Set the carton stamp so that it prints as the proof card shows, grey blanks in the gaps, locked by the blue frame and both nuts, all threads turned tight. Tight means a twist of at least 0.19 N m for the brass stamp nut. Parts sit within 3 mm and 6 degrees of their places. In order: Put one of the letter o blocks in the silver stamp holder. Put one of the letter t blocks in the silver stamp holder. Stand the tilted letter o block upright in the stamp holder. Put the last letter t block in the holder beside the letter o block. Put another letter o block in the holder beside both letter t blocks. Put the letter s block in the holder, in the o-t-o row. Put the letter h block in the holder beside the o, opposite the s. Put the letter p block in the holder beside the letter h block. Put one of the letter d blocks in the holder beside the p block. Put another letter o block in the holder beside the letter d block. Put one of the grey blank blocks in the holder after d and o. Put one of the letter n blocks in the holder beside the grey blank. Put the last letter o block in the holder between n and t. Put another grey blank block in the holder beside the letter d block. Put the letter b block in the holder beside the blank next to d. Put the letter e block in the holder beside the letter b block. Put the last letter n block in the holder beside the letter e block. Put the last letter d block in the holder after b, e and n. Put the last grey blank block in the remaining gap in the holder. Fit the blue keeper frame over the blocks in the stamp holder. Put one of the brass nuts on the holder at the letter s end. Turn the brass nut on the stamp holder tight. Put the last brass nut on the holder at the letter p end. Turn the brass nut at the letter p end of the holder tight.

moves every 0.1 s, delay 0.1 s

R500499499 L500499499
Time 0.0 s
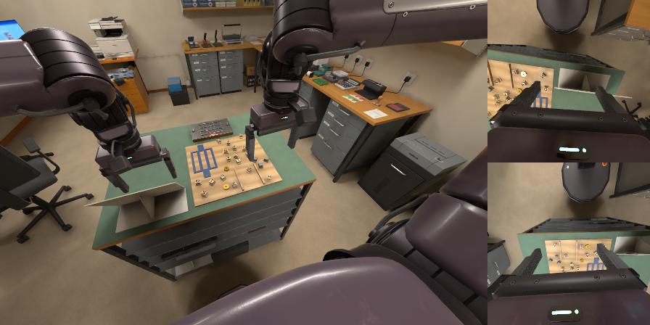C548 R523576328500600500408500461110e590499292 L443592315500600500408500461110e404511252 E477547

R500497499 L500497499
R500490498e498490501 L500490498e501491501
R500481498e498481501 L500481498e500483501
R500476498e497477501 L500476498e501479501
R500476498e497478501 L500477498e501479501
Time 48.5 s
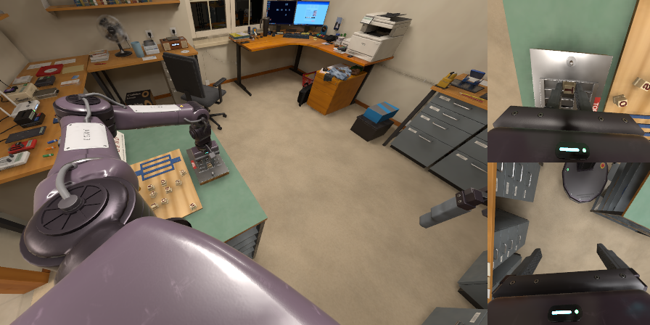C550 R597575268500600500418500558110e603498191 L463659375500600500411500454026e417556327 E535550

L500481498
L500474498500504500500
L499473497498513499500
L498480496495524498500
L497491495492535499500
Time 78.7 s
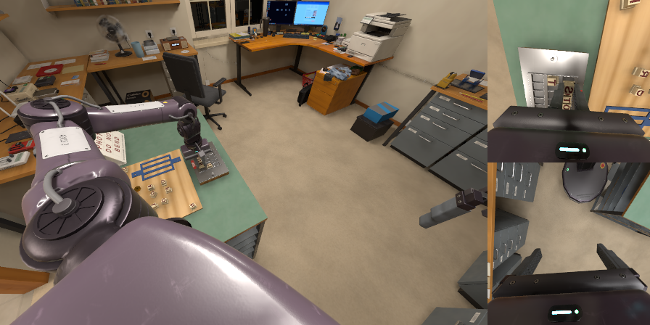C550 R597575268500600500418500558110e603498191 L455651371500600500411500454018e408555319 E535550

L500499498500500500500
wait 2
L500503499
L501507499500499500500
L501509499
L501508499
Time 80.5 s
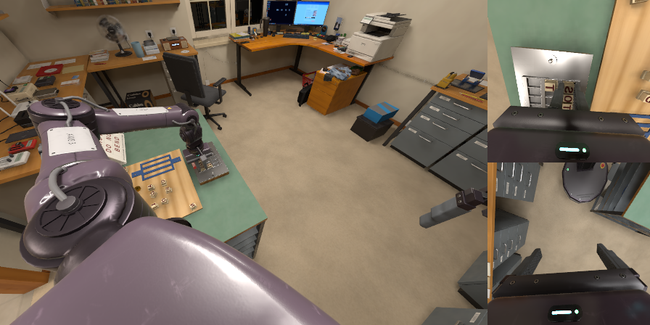C550 R597575268500600500418500558110e603498191 L455658371500600500411500454018e410556321 E535550

hold
hold
hold
L500496499
L500485499
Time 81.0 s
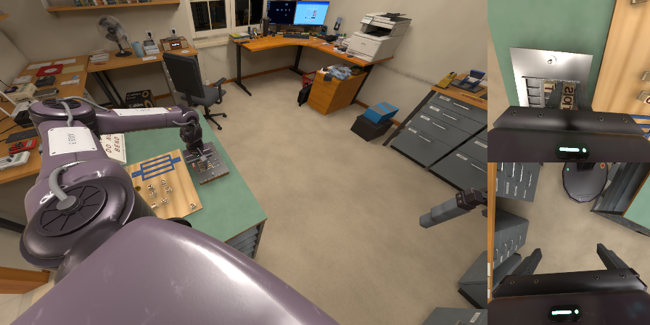C550 R597575268500600500418500558110e603498191 L455658371500600500411500454026e410556321 E535550

L498473498
L487471494500502500500
L473476489500505500500
L456486484500507500500
L443495479500509500500
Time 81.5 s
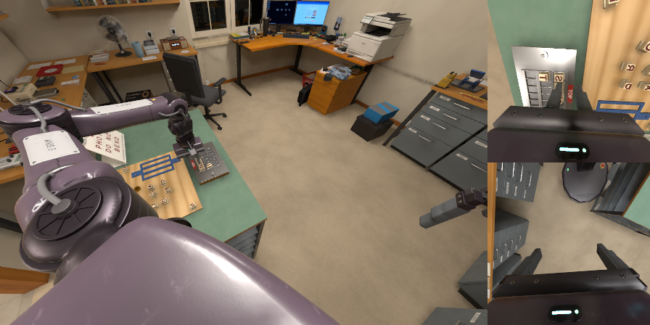C550 R597575267500600500418500558110e603498191 L443646367500600500409500459026e400554311 E535550

L438499477500510500500e475503458
L438500476500510500500e479502460
Re501499503 L440501475500510500500e484490462
L441500472500510501500e488477465
L444500466500511501500e490478463
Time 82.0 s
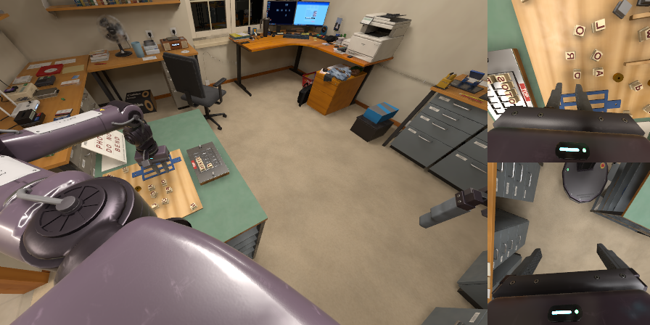C550 R598575268500600500418500558110e604498192 L410647354501600500403500477026e390550288 E535550

L450501459500511501500
L458504450500511500500
L466506444500511500500
L472506441501510500500e501487451
L476506439501510500500e505488452
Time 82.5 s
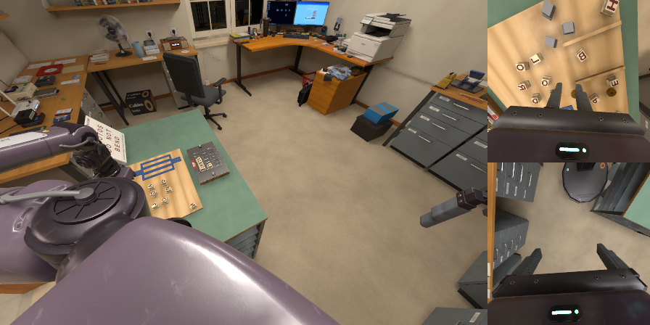C550 R598575268500600500418500558110e604498192 L387649327500600500400500498026e388541263 E535550

L479507438500510500500e509478461
L480507440500509500500e512465478
L482506448500508500500e512463493
L486507459500507501500e510471502
L492509474500504500500e505484509
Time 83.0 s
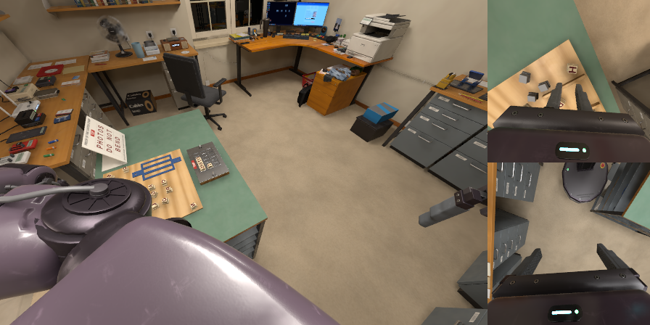C550 R598575268500600500418500558110e604498193 L377653299500600500401500515026e393526253 E535550

L496511487500502500500e500494513
L498508495e499498510
Le499500504
hold
hold
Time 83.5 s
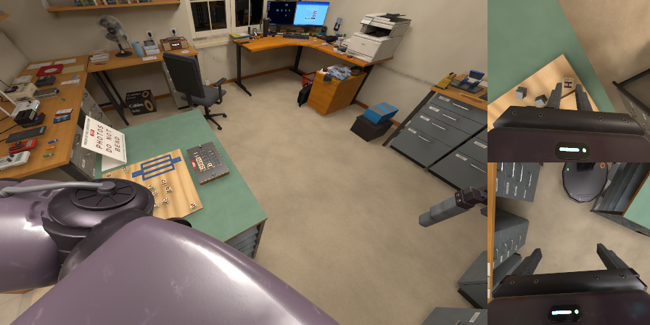C550 R598575268500600500418500558110e604498192 L376657295500600500401500516026e393524256 E535550

L501506499500499500500e499501508
L501512499e497503516
L501513499e497504517
L500511499e497504513
L500506499e498503507
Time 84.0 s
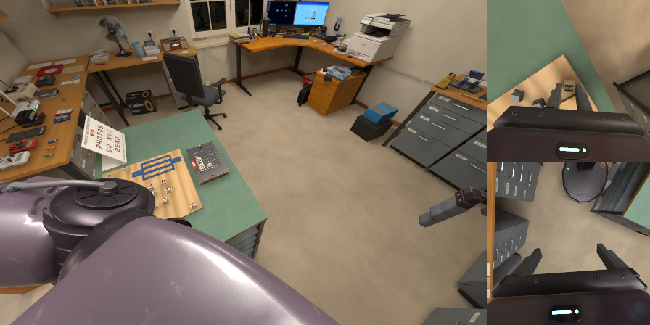C550 R598575268500600500418500558110e604498192 L376662295500600500401500515026e392526262 E535550

Le500500502
hold
L500499498500500500487
hold
hold
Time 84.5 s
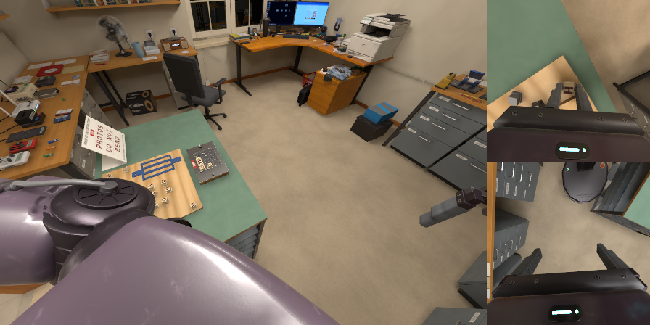C550 R598575268500600500418500558110e604498193 L376662295500600500401500515026e392526263 E535550

hold
hold
L501499499
L501499499501500500492
hold
hold
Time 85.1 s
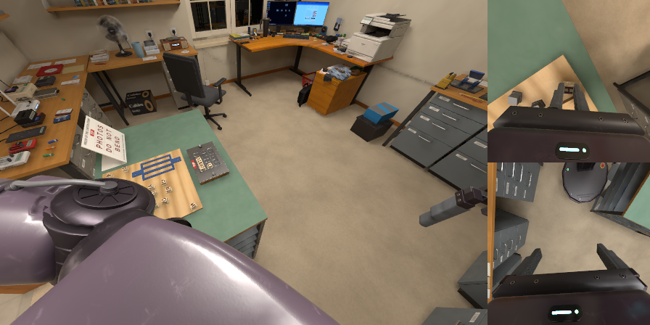C550 R598575268500600500418500558110e604498193 L376662295500600500401500516018e392526263 E535550

L500487498e505488502
L501475500500499500500
L506470505500498500500
L512471514500497500500
L523481530500494500500
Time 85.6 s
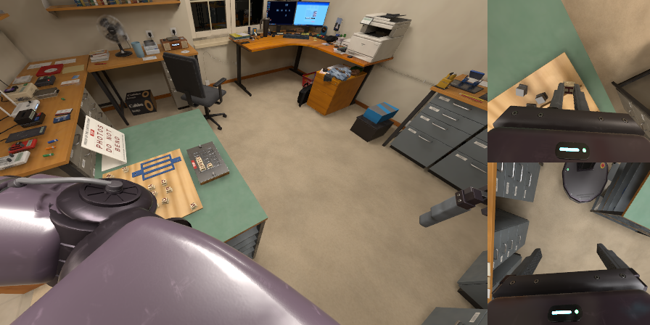C550 R598575268500600500418500558110e604498192 L377654297500600500401500514018e395519262 E535550

L532493545500492500500
L537499552500491500500
L539499553500490500500
L539499553500490500500
L538498552500490500500
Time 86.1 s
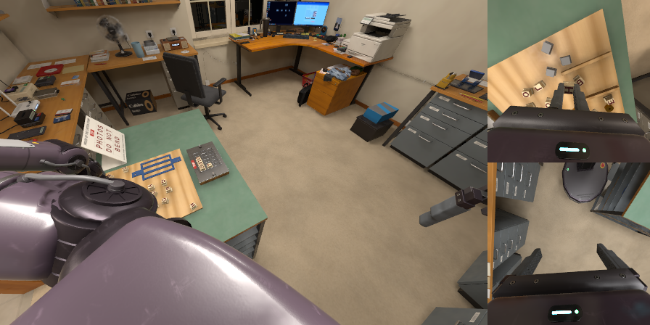C550 R598575268500600500418500558110e604498192 L396649323500600500400500497018e393524275 E535550

L539498551500490499500e496529536
L539498552501489500500
L538498553501489500500
L538498553500490500500
L539498552500490500500
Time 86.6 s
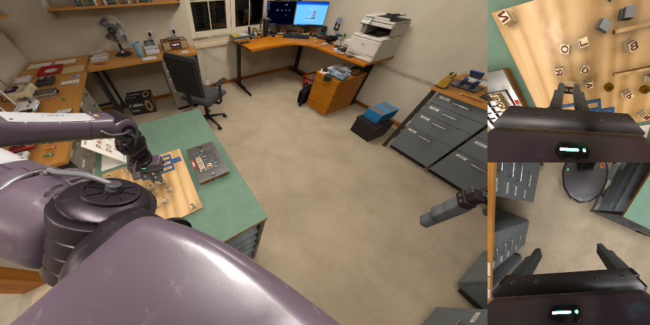C550 R597575268500600500418500558110e604498192 L417648353500600500403500477018e394540297 E535550

L539498552501490500500
L538498552501490500500
L537498550500491500500
L533499543500492501500
L527501535501493501500e534521531
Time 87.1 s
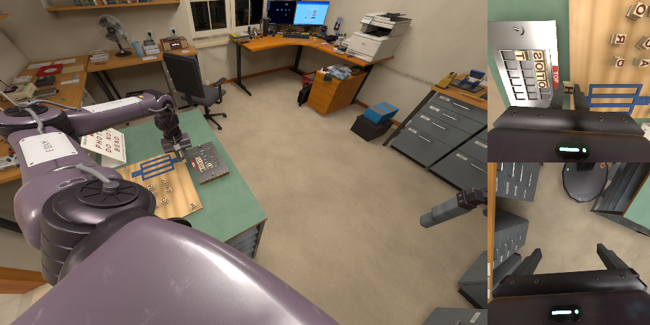C550 R597575268500600500418500558110e603498191 L438648381501600499409500460018e409560319 E535550

L517505522501495500500
L509507511
L503505502
L500501499
hold
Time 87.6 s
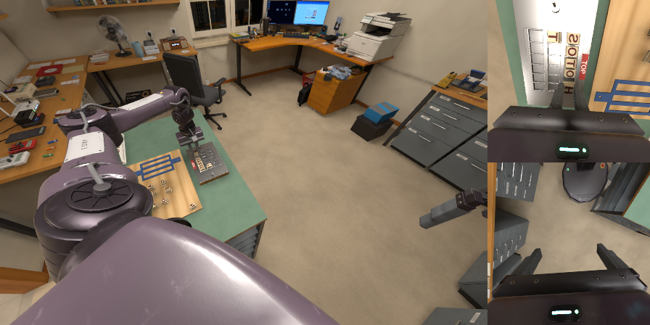C550 R597575267500600500418500558110e603498191 L445651390500600500411500454018e415564325 E535550

hold
hold
L501504498
L501509498500499500500
L501510498
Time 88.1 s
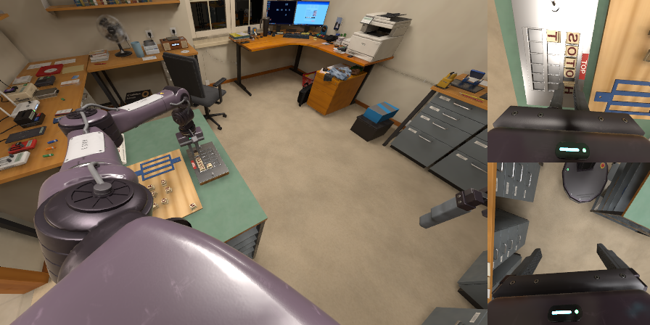C550 R597575267500600500418500558110e603498191 L445653390500600500411500454018e416565325 E535550

L501508498
L501506498
L500505498
L500503498
L500501499
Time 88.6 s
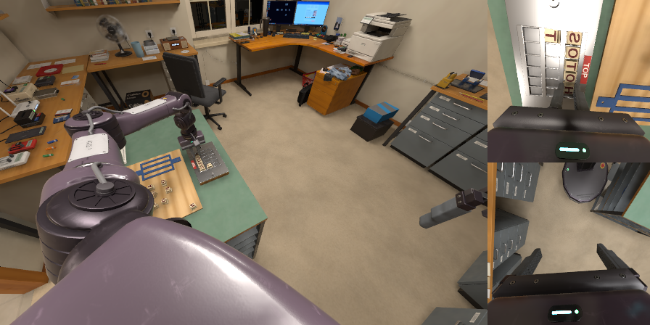C550 R597575267500600500418500558110e603498191 L445657390500600500411500453018e417566325 E535550

L500500499
hold
hold
L500501498
L500502498500500500510
L501501499500500500508
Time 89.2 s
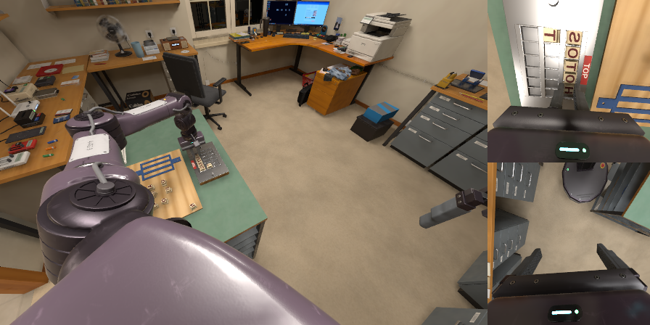C550 R597575267500600500418500558110e603498191 L445658390500600500411500453018e417566326 E535550

hold
hold
hold
L500499498
L500497498
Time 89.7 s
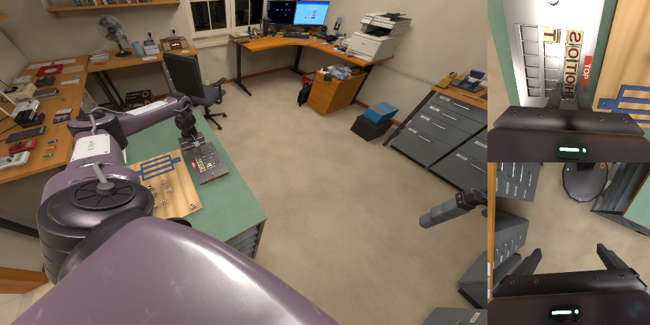C550 R597575267500600500418500558110e603498191 L445658390500600500411500453026e417566326 E535550

L500486498
L498474497501502500500
L490471493501510500500
L480476487500520500500
L467488480500533500500
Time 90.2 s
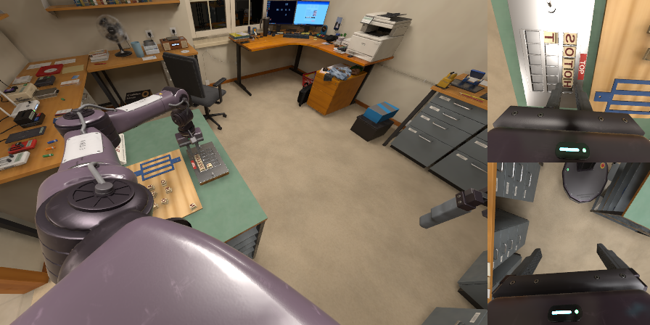C550 R597575267500600500418500558110e603498191 L443650389500600500409500459026e413563323 E535550

L457499474500544501500
L452503471500549501500
L452503471500550500500
L452503471500550500500
L453503471500551501500
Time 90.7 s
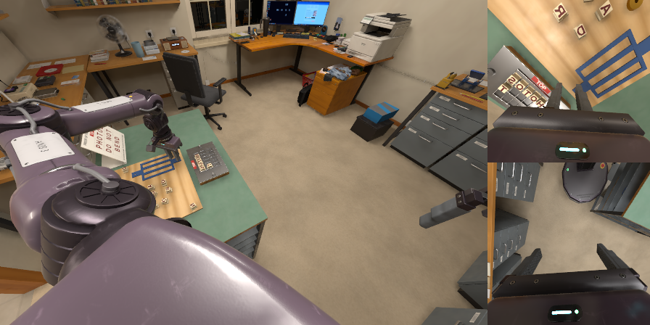C550 R597575268500600500418500558110e604498191 L418649375500600500411500546026e399549307 E535550

L453503471500551501500e489482478
L452503471500550500500
L452503472500550500500
L451503472500550500500
L453503472500550500500
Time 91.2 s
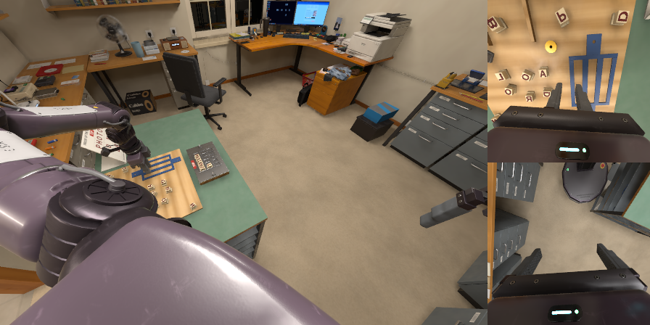C550 R597575268500600500418500558110e604498192 L394650361500600500477500597026e395539298 E535550

L455503473500548501500
L461503476501541501500
L469504481501533500500
L480507488500521500500
L491511494500510501500
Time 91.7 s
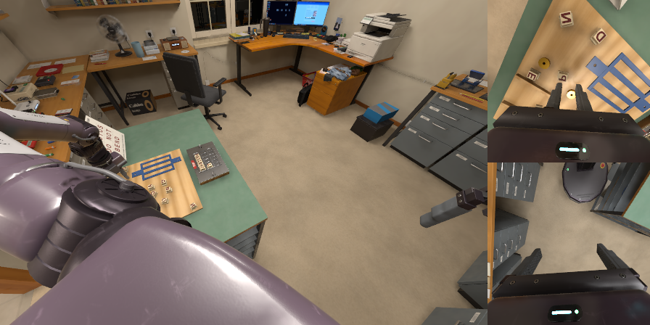C550 R598575268500600500418500558110e604498192 L370653348500600500558500581026e396532296 E535550

L498508498
hold
hold
hold
L501506497500499500500
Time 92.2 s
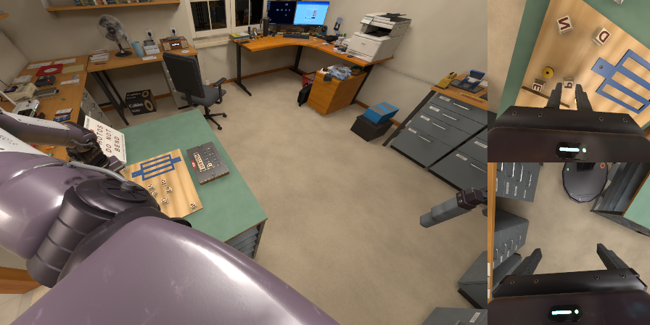C550 R598575268500600500418500558110e604498192 L369656347500600500562500578026e396533297 E535550

L501513497500498500500
L501515498
L500511499
L500506499
hold
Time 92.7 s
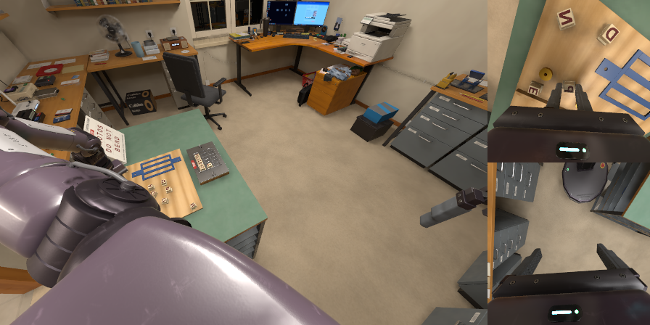C550 R598575268500600500418500558110e604498192 L369662347500600500561500579026e396537299 E535550

hold
L500498498500500500487
hold
L500499499
hold
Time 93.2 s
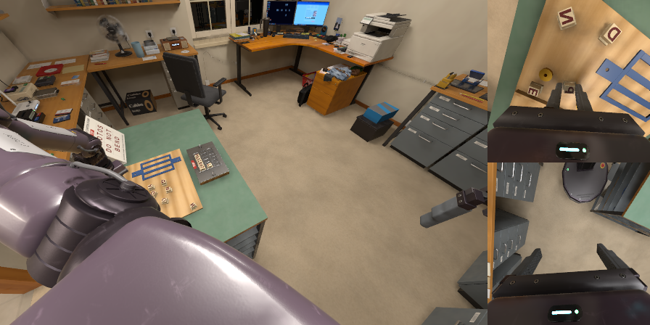C550 R598575268500600500418500558110e604498192 L369662347500600500561500579026e396537299 E535550

hold
hold
hold
L500499499500500500492
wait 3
L501488498
L502476499501499500500e498487489
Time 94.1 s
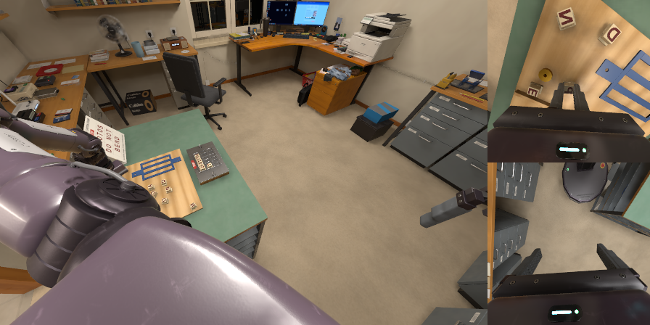C550 R598575268500600500418500558110e604498192 L369662347500600500561500579018e396536298 E535550

L505469501500494500500e498486487
L513470506500487499500
L527481516500472499500
L540492526500458500500
L547498530499452500500
